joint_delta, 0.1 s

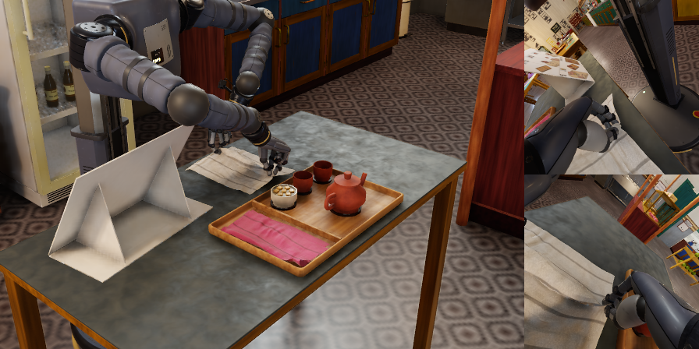R joints 78 18 -116 101 46 -32 40, 429 70 838, 0 0 -100, 38 92 0, 0, tips 14 40 123, 24 50 126, 6 54 123, -10 43 56, -22 42 51. L joints 55 64 -102 132 79 -43 -53, 225 145 839, 0 0 -100, 39 92 0, 0, tips 17 -46 121, 23 -61 126, 6 -60 124, -10 -43 56, -22 -42 51. Torso joints 746. Base. Camera 1073 -1495 1710, -35 81 -46, 92 40 0

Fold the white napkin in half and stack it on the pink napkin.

R517503503514518493497500t502512496i497490496m500497499r500500500l500500500 L514511509517512484505500t500493497i499511496m500504498r500500500l501501501
